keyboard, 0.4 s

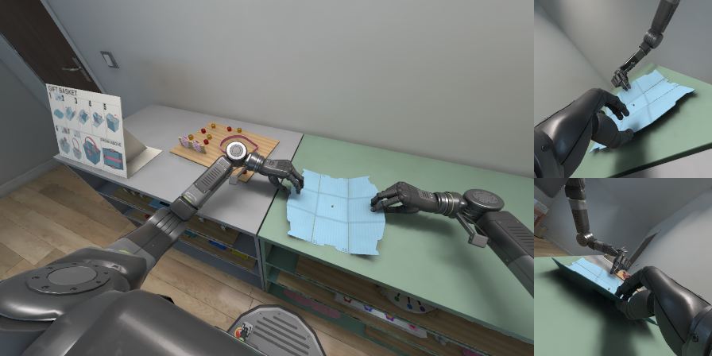R 327 466 309, -64 74 20, -70 -67 22, 0, tips 16 41 124, 25 53 125, 6 53 125, -10 43 56, -22 42 51. L 79 467 384, 56 81 -17, -78 58 24, 24, tips 15 -26 125, 23 -65 126, 6 -66 125, -10 -40 66, -22 -39 59. Base. Head 22 44. Camera 510, -1 73 69, 100 2 0

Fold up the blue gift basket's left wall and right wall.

L> d9 r26 s3 l1 x18 thumb 0 -1 0
